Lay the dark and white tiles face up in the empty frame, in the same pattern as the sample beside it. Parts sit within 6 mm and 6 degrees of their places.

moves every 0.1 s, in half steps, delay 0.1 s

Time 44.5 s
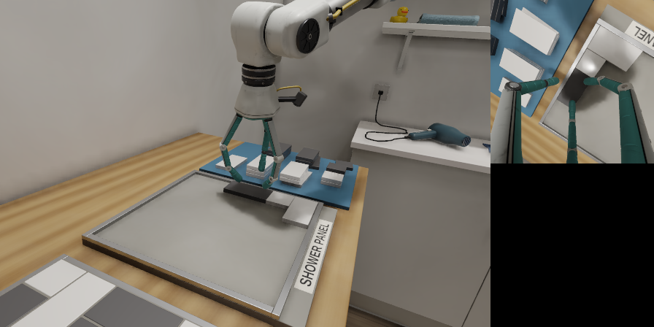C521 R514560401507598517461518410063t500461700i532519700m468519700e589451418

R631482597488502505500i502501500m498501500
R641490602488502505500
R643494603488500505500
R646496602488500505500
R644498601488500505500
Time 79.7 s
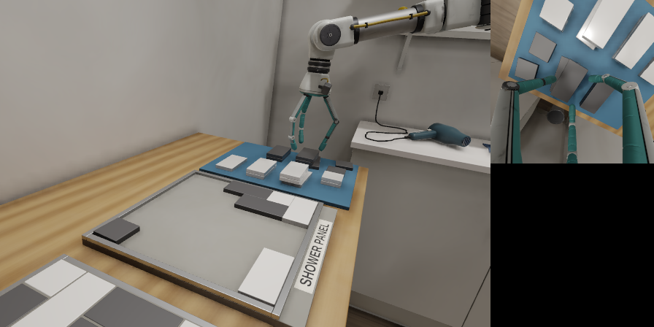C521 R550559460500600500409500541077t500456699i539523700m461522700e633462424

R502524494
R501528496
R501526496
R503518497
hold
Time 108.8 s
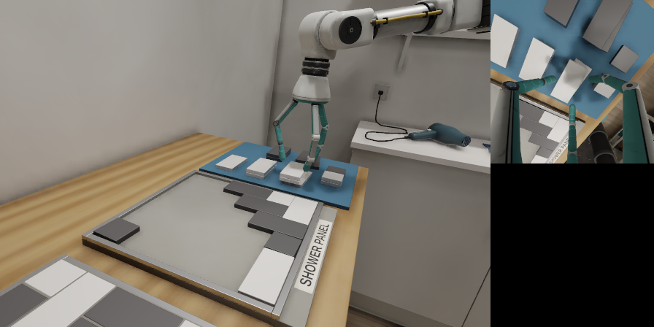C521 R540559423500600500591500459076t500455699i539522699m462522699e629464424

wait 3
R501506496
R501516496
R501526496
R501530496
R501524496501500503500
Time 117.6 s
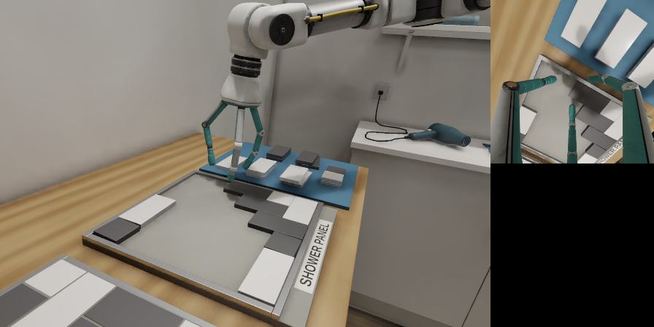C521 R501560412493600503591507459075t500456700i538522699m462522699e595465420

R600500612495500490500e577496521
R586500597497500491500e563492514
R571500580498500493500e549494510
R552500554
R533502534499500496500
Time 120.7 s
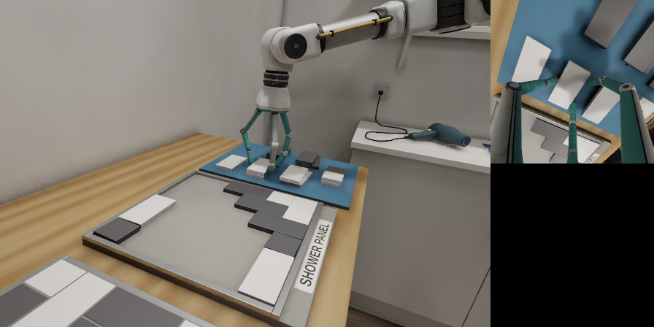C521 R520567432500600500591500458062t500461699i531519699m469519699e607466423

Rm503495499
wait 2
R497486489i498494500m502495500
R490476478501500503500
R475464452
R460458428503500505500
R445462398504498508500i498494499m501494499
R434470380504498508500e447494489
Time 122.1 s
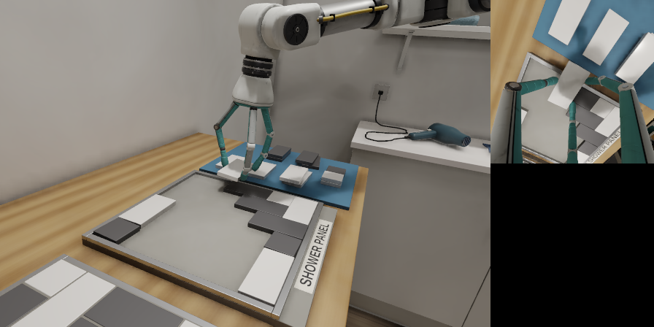C521 R500560401493600504591508459062t500461699i531518699m469519699e590465419

R422498357503500511500e407510457
R420498357503500511500e406506453
R420500357505498512500
R423506362505498512500
R428508370
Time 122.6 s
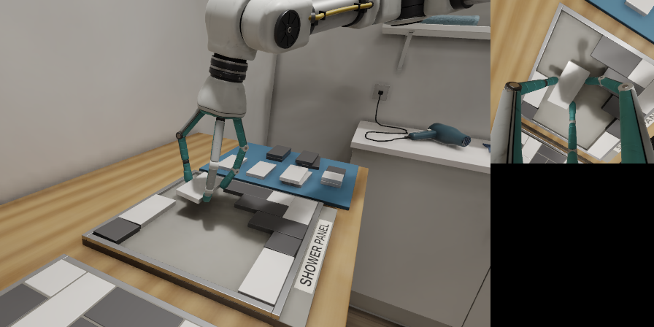C521 R484560375486599506590515460062t500461699i531518699m469519699e571467410

R439508388503500509500
R450508406
R465506434
R479504455501500504500
hold
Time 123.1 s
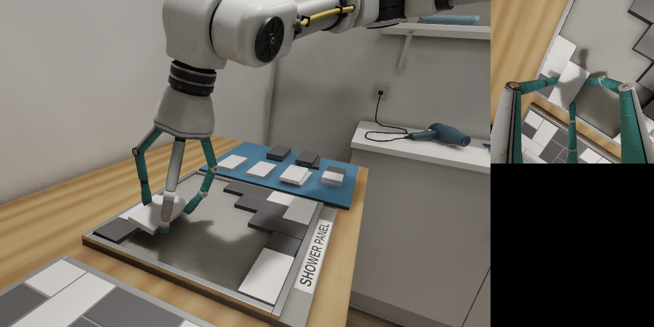C521 R472562356482598508590520460062t500461699i531518699m469519699e559470400

hold
hold
hold
hold
hold
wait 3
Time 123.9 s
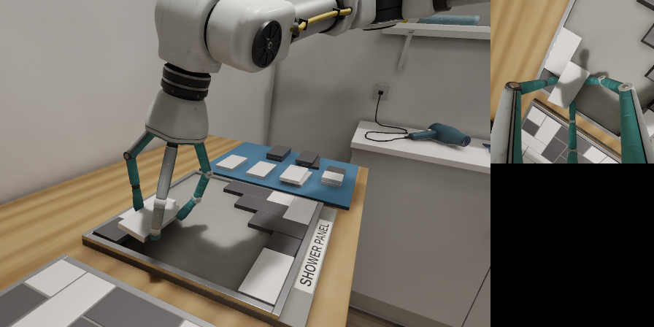C521 R471563354481598508589521461062t500461699i531518699m469519699e558471400

R499504497501500498500
R499512497
R499520496
R501522496501500498500
R501518496
R500514494
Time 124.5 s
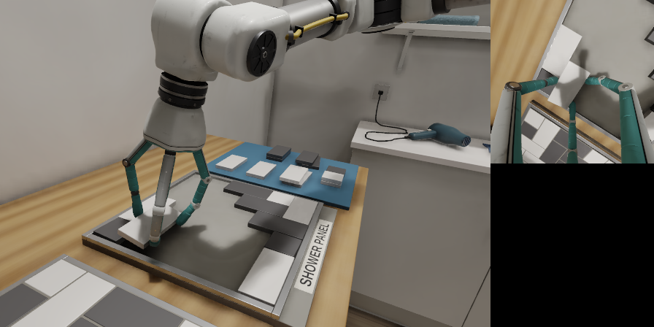C521 R471566354482598508590520461062t500461699i531518699m469519699e557472399

R500510494
R500506494t500505499i499496499m500496499
Rt500502500i499499500m500499500
R501500496t500499500i501500500m499500500
Rt500499500i502501500m499501500
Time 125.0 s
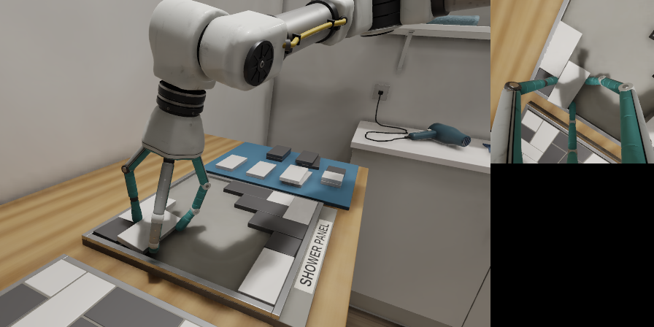C521 R471568354482598508590520461063t500459700i531519699m468519699e557473398

Rt500498500m498501500
Rt500498500i503501500m497502500
Rt500497500i504502500m496502500
Rt500499500i505502500m495502500
R501498498
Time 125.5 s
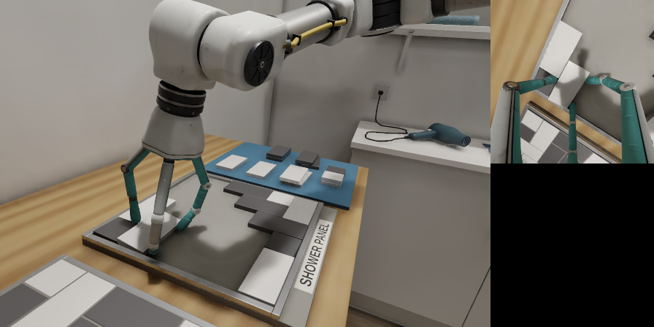C521 R471568354482598508590520461070t500456700i535520699m465521699e557473398

Ri503502501m496502501
hold
Ri502501501
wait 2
R510488503t500501500i500499500m500499500e508486509
R521476513t500506499i493496499m506496499e515478518
R544462533499500497500t500506499i492495499m508495499e538474538
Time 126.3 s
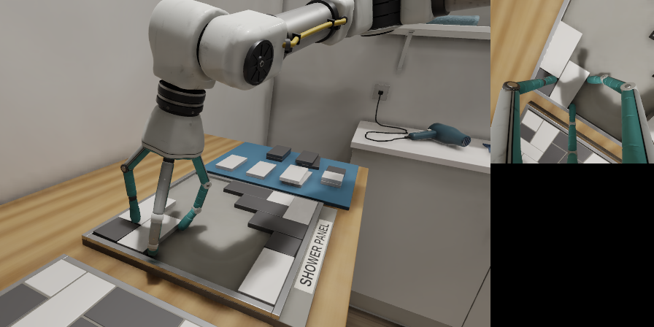C521 R471568354482598508590520461072t500457700i536521700m463521699e558472399

R569456552t500506499i492495499m508496499e564474556
R598460576497500495500t500499501i503502501m498501501e594474574
R620468591496500492500
R633480602497500491500
R638486605497500491500i502501500
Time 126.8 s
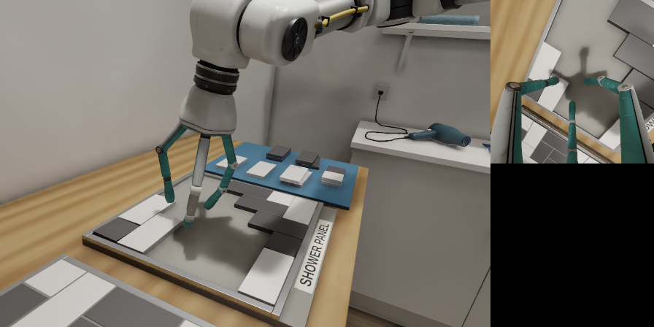C521 R487561366485599507590517460064t500461700i533519700m467519699e575467412

R640494606497500491500
R640496606497502491500
R640498606497502491500e657490546
R640496606497502491500e657488536
R640496606497500491500e656488525
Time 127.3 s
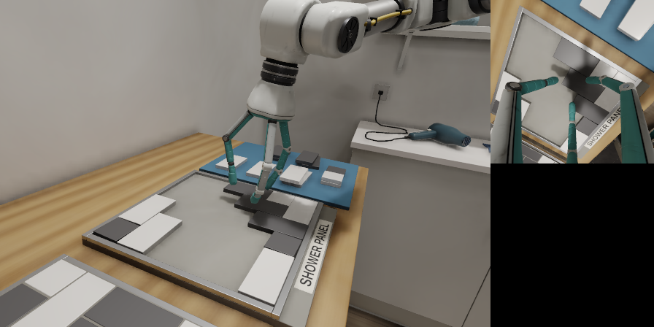C521 R514560387490599505591511459065t500461700i534520700m466519700e605465423

R640498606497500491500
R638498605497500491500
R638500605497500491500
R635500602497500491500
R627500595
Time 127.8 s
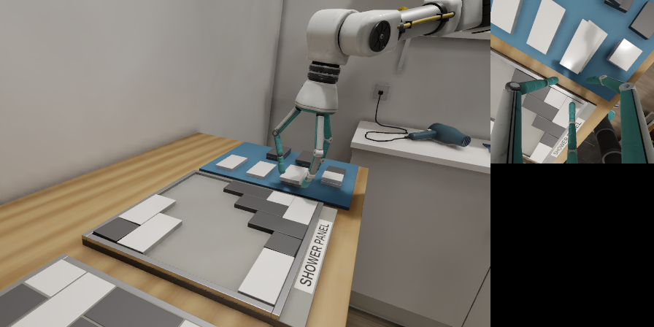C521 R541560408496600502591505459065t500461700i534520700m466519700e634464424

R610502584498500493500
R590502567
R564500548499502496500
R541500530
R522498516
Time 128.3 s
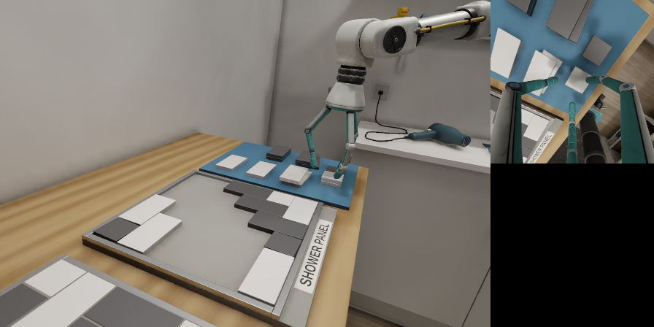C521 R560561422499600500591501459065t500461700i534520700m466519700e651464420

R511498506501500498500
hold
hold
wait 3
R501508496
R502518494
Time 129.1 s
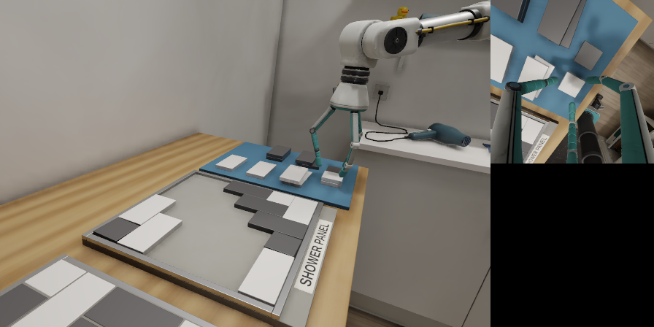C521 R562561424500600500591500459065t500461700i534520700m466519700e651464420

R502526494
R501530496
R501524496
R501518496
hold
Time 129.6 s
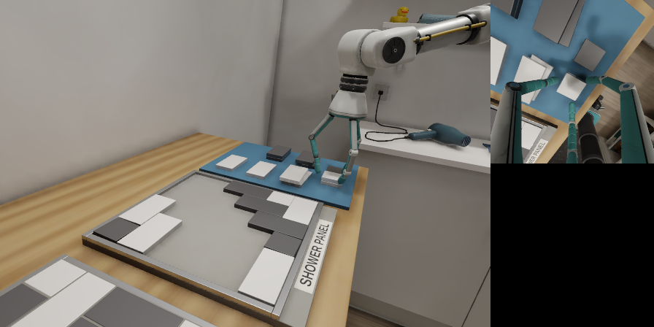C521 R562566423500600500591500459065t500461700i534520700m466519700e650465421

hold
hold
R499498497t500503500i497498500m503499500
Rt500505500i495497500m504498500
Rt500506500m504498500
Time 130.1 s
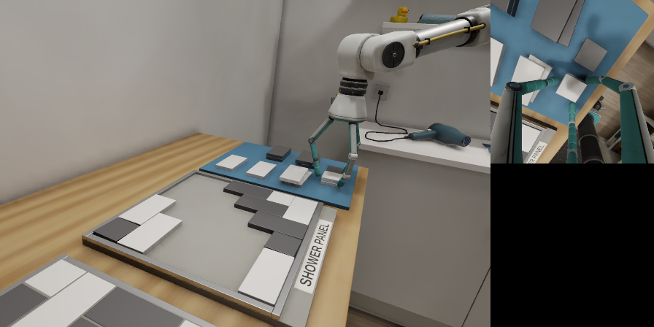C521 R562567423500600500591500459060t500463700i532518700m468518700e650465421

Rt500506500i495497500m504497500
Rt500503499i496498499m504498499
Rt500504498i493496498m507496498
Ri493496498
Rt500504499
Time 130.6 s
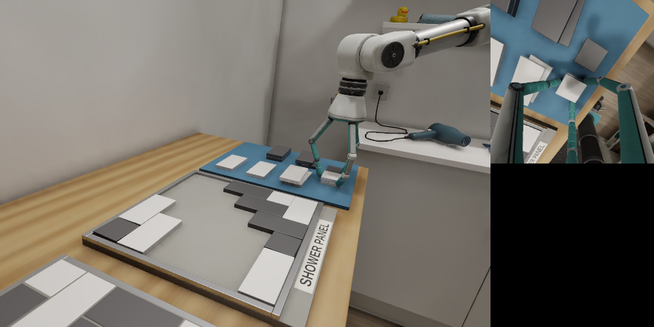C521 R562567423500600500591500459053t500468699i529516699m471516699e649465421

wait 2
R501486496
R500476494
R490464486501506498500
R475460473499514497500
R449464450497528495500
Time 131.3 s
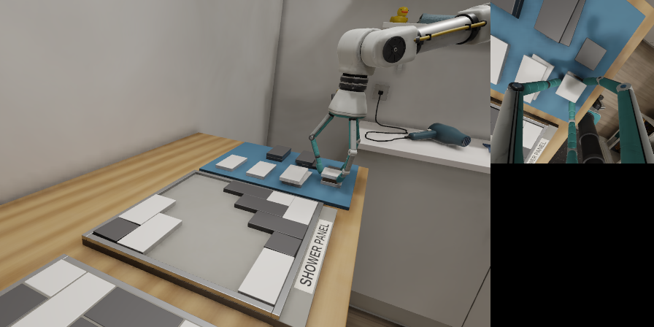C521 R561563422500600500590500457051t500470698i529515699m470515699e649465421

R423472427496540494500
R400482405496552492500e382494521
R386490390494560492500e360490518
R379494381494564492500
R375496378492568493500
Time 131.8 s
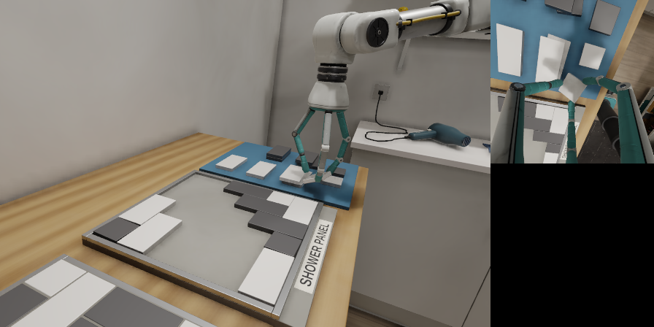C521 R543560405504600496571494430050t500471698i529514699m470515699e627464424

R377496379492568493500
R375496378491568495500
R377496379490568497500e365504475
R377496379490568497500e373506470
R377496379490568499500e376508462
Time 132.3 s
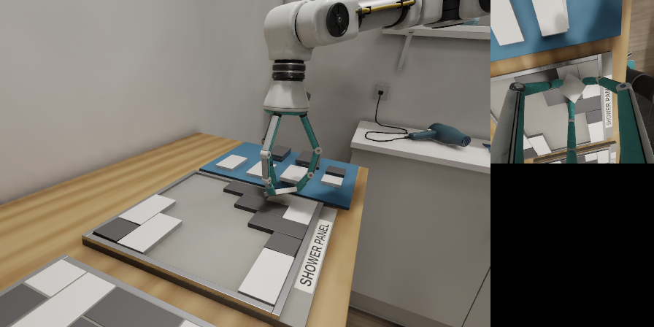C521 R518560382505599488533488407050t500471698i529514699m470515699e598464421

R377498379490568499500e383508458
R377498379489568501500
R379498379489568501500
R384500383489566503500
R391504389489562503500
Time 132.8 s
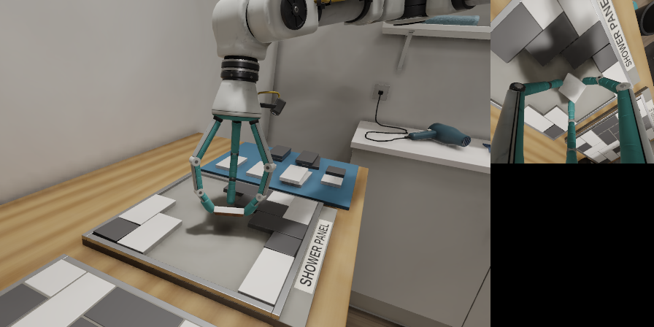C521 R494560360498598481490481402050t500471698i529514699m470515699e575467412

R407506403491554503500e424520448
R423506419492544504500e439516455
R447504443495532503500e458510468
R466502462497522503500e473510479
R483500480e487506489
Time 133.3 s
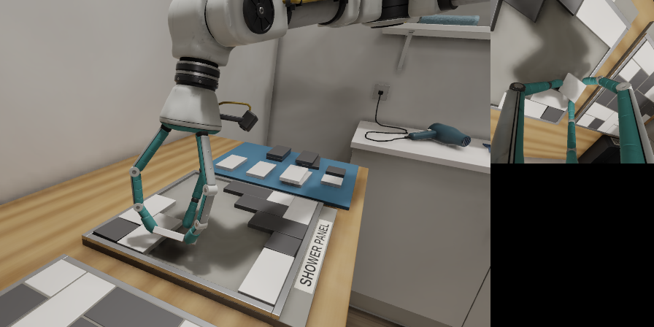C521 R479562345491597478463476410050t500471698i529514699m470515699e563469404

hold
hold
hold
hold
hold
hold
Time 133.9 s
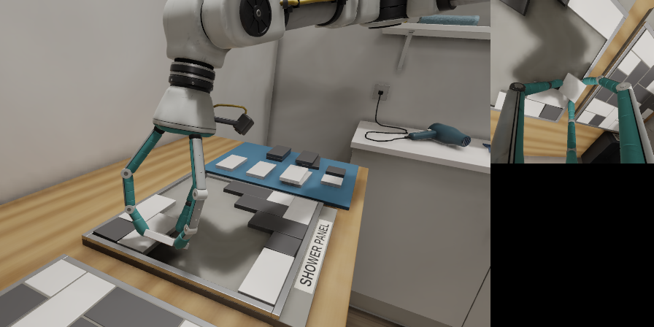C521 R478562344490597478461476411050t500471698i529514699m470515699e563469404

hold
hold
R503496499
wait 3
R501506498
R501514498
R503520499501500498500
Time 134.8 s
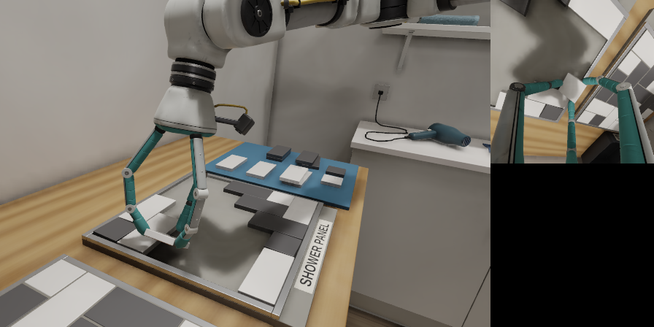C521 R478563344490597478461476411050t500471698i529514699m470515699e563470404

R503522499
R501520498
R499516497
R498512499
R498506499
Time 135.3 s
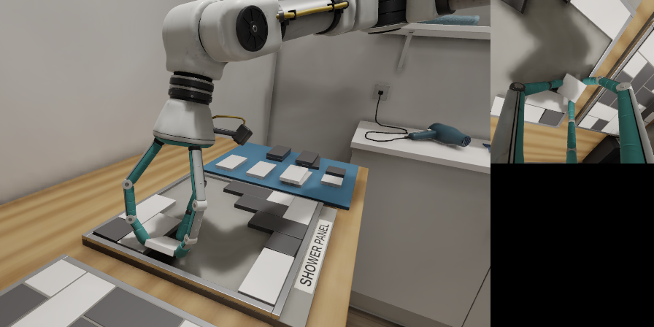C521 R477566344491597478461476411050t500471698i529515699m471515699e562472403

Rt500497501i496500500m504500500
Rt500494501i501502500m499502500
Rt500491501i504504500m496503501
Rm496504501
hold
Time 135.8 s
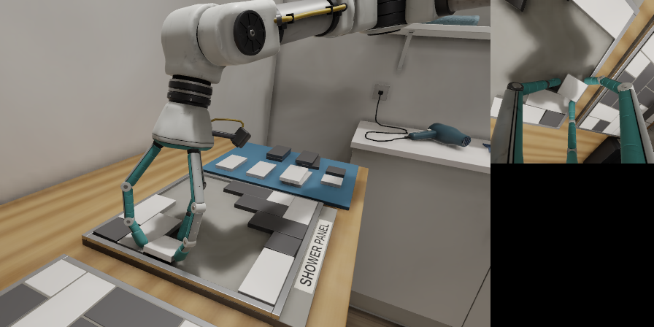C521 R477567345491597478461476411061t500464699i532519699m468518700e562472403

Rt500497501m499501500
hold
Rt500497500
Rt500497500
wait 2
R504488506500502500500t500491501i505503500m495503500
R511478518502508501500t500490500
R523466547502518501500t500490500
R535460574504528499500t500499500e554474542
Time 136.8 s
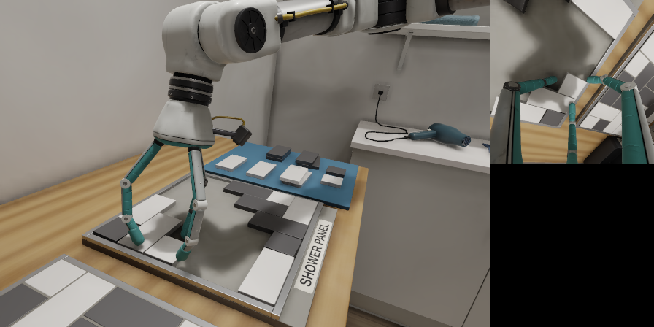C521 R478565346490597479459476412076t500453700i537522699m463522700e564471405

R549464604505540497500t500503500e573474553
R558472626506548496500e589476558
R564484640506554494500e595484556
R566490647506554494500t500501500e600486553
R565494649506556494500e597488546
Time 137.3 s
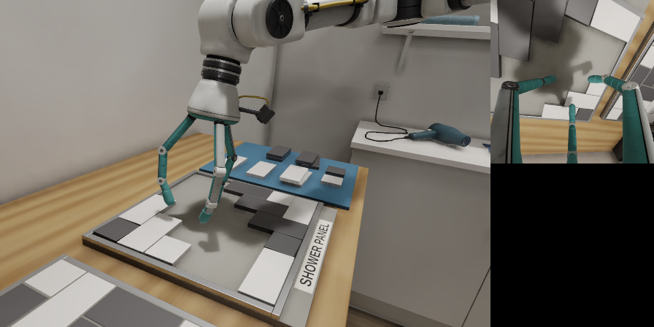C521 R487560368487598485436480426076t500455699i538522699m462522700e581467415

R565496649506556494500e595494539
R567496650507558492500e588496533
R565496649507558492500e584494527
R567498650505556491500e577496523
R567498652505556491500e570496518
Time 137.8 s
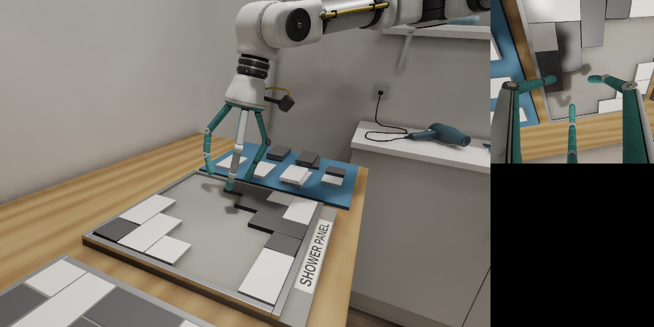C521 R500560398488599493412486455075t500455700i538522699m462522700e598465421

R567496652503556490500e565496515
R565496651503558490500e553496511
R565496651502558492500e548498509
R565496651502556492500e535498507
R564498653502556492500
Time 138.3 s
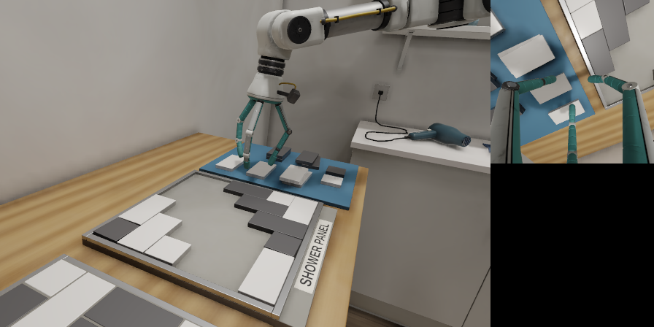C521 R513560428492600499401492491075t500455700i538522699m462522700e609464424

R565498651501556490500
R564500647501554490500
R559500637501552492500
R552500618500544494500
R543500596499536496500e480502498
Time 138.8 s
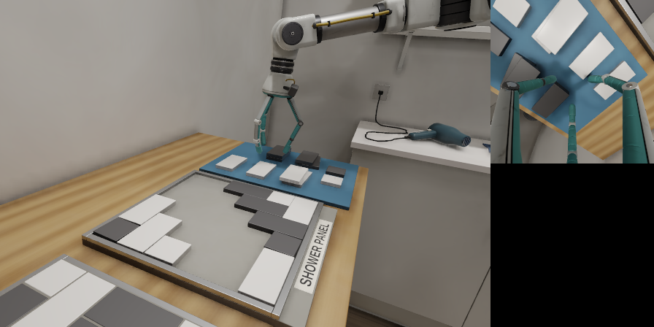C521 R525561457498600500404498527075t500455700i538522699m462522700e611465424

R531500567501526496500
R520498542501518496500
R510496522
hold
hold
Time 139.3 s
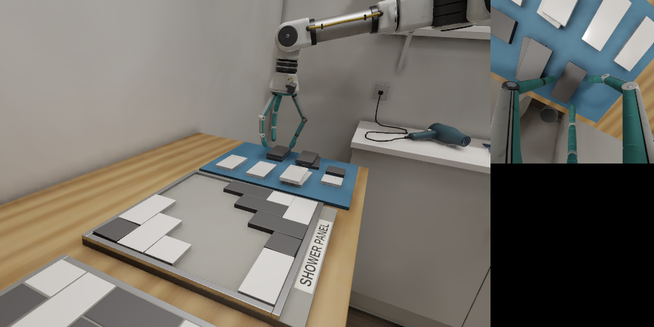C521 R530561469500600500409500541075t500455700i538522699m462522700e609465424

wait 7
R502496494
hold
hold
hold
R501506496
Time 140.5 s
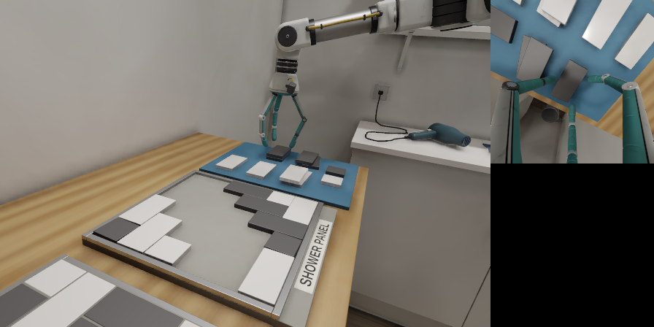C521 R530561469500600500409500541075t500455700i538522699m462522700e609465424

R503516497499500502500
R504526495
R502530494
R502526494
R501518496
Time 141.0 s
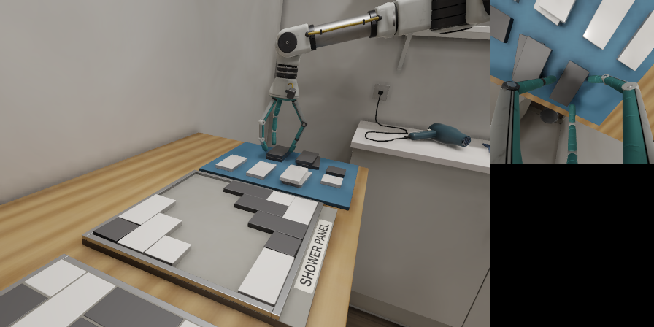C521 R531566468500600500409500541075t500455700i538522699m462522700e608467423

hold
hold
hold
Rt500503500i498499500m503498500
Rt500505500i496498500m504497500
Rt500505500m504497500
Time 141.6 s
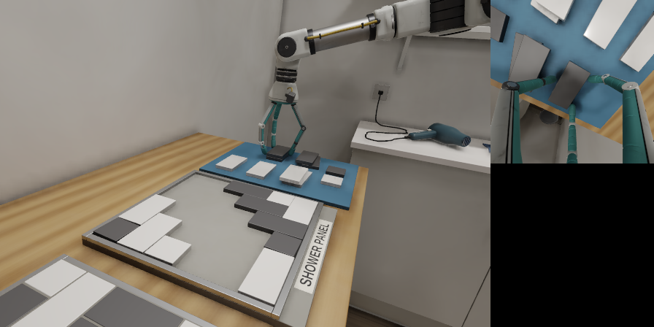C521 R531567468499600500409500541073t500457700i537521699m463521700e608467423

Rt500505500i496498500m504498500
Ri496498499m505497499
Rt500505499i493496499m507496498
Rt500505499
Rt500507498i495495499m505495499
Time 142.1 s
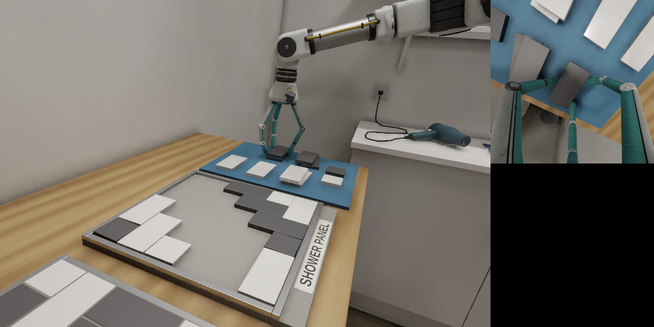C521 R530567468500600500409500541062t500461699i531520699m470519699e608467423

Rt500508499
Rt500507499i498495500m503495500
Ri498494500m503494500
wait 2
R500486487500502500500
R496476473499506497500m501494499
R488464446499516497500
R479458415499528497500
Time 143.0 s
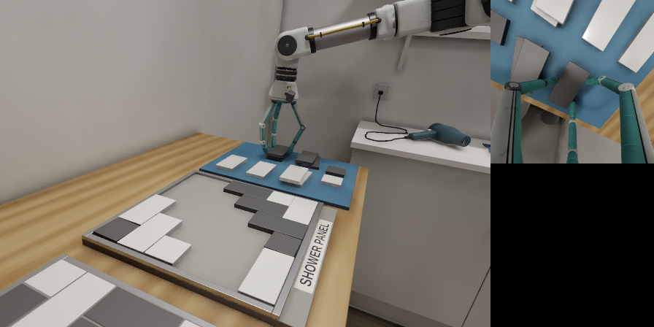C521 R530565466500600499410500544061t500461699i531519699m469518699e609466424

R472460386497540495500
R465468361496548494500i499494499e492484499
R462480345496552494500
R459488340496554494500
R460494338494556494500
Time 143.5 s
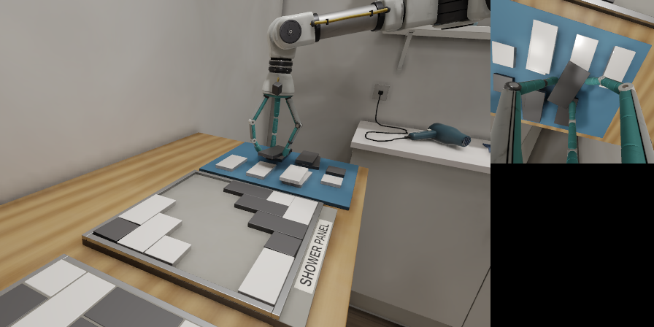C521 R523560441503600497427504568061t500460699i531518699m469518699e609464424

R462496337494558494500
R460496336493558496500e456500492
R460496336493558496500e459500491
R460496336492556498500e455496490
R462496337490556497500
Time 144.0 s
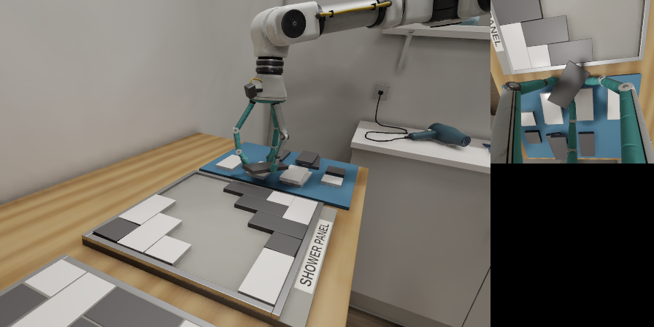C521 R514560410504600492457509590061t500460699i531518699m469518699e601464422

R462498337490556497500
R462496338490558497500
R462496338492558498500e445506482
R462496337492558499500e442504479
R462498337491556501500
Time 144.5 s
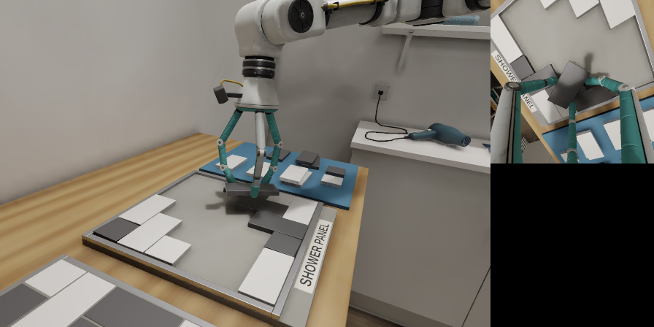C521 R506560379501599486494514599061t500460699i531518699m469518699e589464419

R464500337491556501500
R465504342491554501500
R466508350491552501500
R472508371493546502500e441518466
R477510394493538502500
